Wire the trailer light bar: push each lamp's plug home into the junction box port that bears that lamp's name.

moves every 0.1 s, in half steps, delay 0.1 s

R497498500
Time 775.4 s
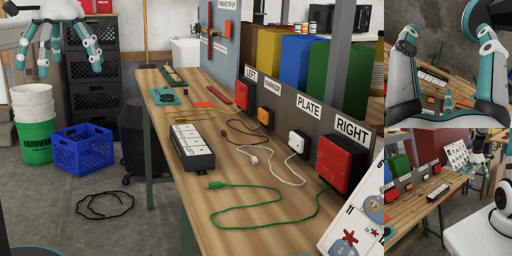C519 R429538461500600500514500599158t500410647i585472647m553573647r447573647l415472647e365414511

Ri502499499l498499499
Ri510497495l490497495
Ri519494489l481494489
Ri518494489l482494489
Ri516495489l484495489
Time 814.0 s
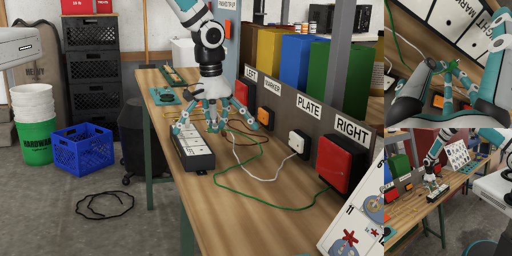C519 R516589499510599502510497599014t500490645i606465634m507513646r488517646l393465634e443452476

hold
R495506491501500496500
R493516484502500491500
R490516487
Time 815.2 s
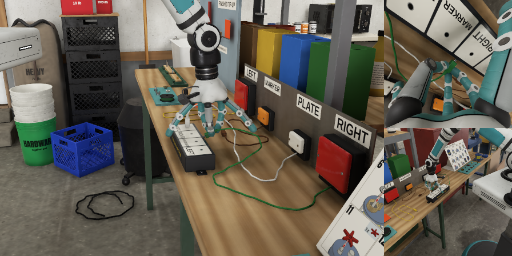C519 R512590496508600502510498599014t500491645i611464630m506514646r488517646l389464630e442451475

R485488496498500509500
R485492496498500509500
R485492496498500509500
R490490497
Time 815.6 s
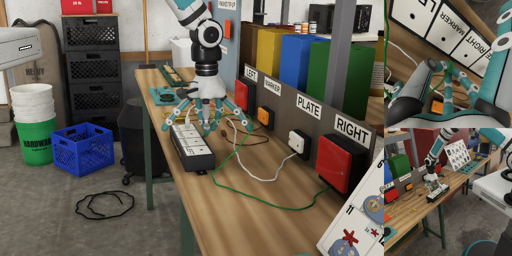C519 R509588496501600500510500599015t500491645i611464630m506514646r488518646l389464630e442450474

R496484499
R498478499
R496474499
R487480503
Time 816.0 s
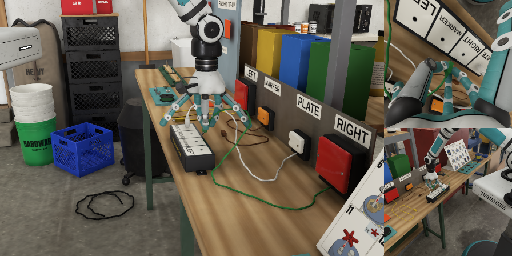C519 R509584496501600500510500599015t500490645i611464630m506513646r488518646l389464630e440448474

R478490505
R472496508
R470500509
R475502508
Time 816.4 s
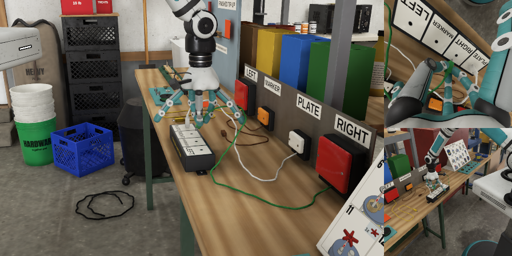C519 R503583497501600500510500599015t500490645i611464630m507513646r488518646l389464630e438445475

R483502504
R490500500
hold
hold
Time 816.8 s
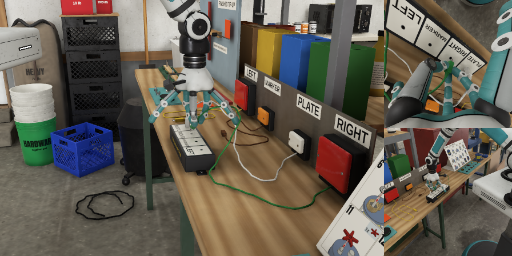C519 R501584498501600500510500599015t500490645i611464630m507513646r488518646l389464630e437444476

hold
hold
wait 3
R503500497
R504504495
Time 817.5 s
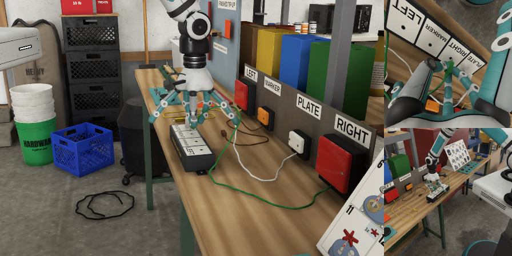C519 R501584498501600500510500599014t500490645i611464630m507513646r488518646l389464630e438444476

R503506497
R501506498
R500506500
R496506499
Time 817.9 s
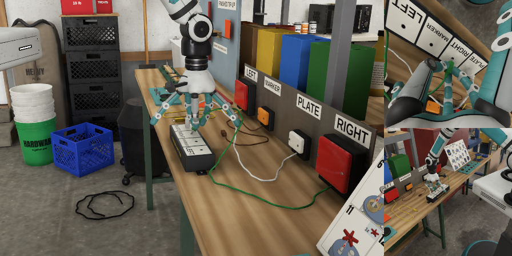C519 R502586498500600500510500599014t500490645i611464630m507513646r488518646l389464630e439446476

R491502498
R487498497
R485498496
R485500496
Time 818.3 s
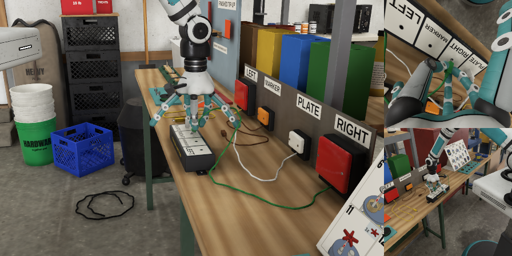C519 R501586498501600500510500599014t500491645i611464630m506514646r488518646l389464630e438445476

R487500497
R488498495
R493498496
hold
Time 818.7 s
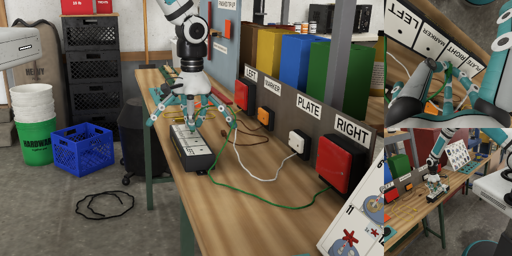C519 R499586497501600500510500599014t500491645i611464630m506514646r488518646l389464630e437444476

hold
hold
hold
hold
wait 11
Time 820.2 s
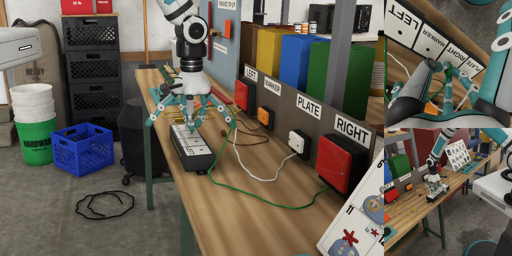C519 R499586497501600500510500599014t500491645i611464630m506514646r488518646l389464630e438444476

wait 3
Rt500496502i502500499m503498500r500499500l498499499
Rr502496500
Rr504493500
Rr504493500
Rt500505497i498500502m498496498r501498498l501501502
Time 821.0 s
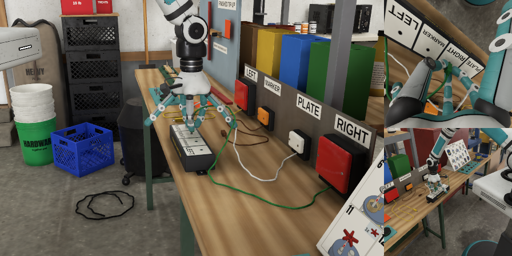C519 R499586497501600500510500599014t500486647i613463629m508513647r490514647l387463629e438444476

Rt500510495i495501505m495493496r502497496l504502504
Rt500512495i494502505m494492496r503496496l506502505
Rt500508497i494502506m496493497r502497498l506502505
Ri494502505l506502505
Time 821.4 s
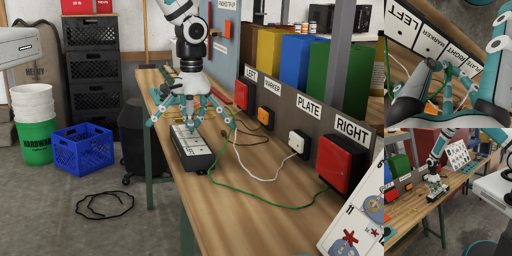C519 R499586497501600500510500599011t500490646i608465633m508513647r491512645l392465633e438444476

Rt500507496i494502505l506502505
Ri494502505m495492496l506502504
R498500499i494502504l506502504
Ri496501502l506502504
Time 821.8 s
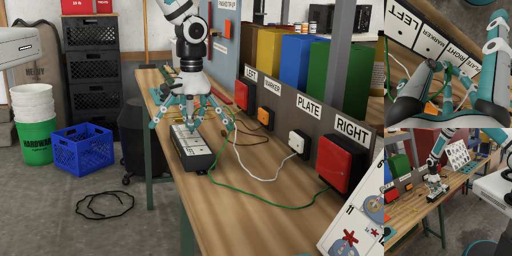C519 R499586497501600500510500599011t500490646i602467639m508513647r490512645l399467638e438444476

R497500497r503497498l507502504
Rt500508495i496501502m495491494r504496497l507502504
Rt500510495i494502503m494490494l506502503
Rt500510494i494502504r504495497l506502503
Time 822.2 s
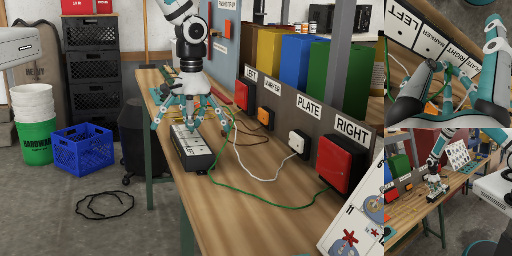C519 R499586497501600500510500599011t500490646i597468641m508513647r491512645l406469643e438444476

R497500497503500500500i495502502l503501501
R497502495513500497500t500517489i499501501m490484489r508490493l499500500
R496504492519500495500t500525482m485478483r512484487
R498506493514500496500t500527478i499500500m483475479r514482484l499500500
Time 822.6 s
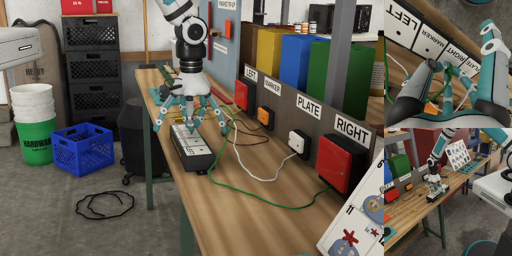C519 R499586497501600506510494599009t500491646i592470644m508513647r491511645l409470644e438443473

R498508496l502501501
R497510500500500497500
R497512500498500493500i499500501r513483486l502501501
R498514499503500497500
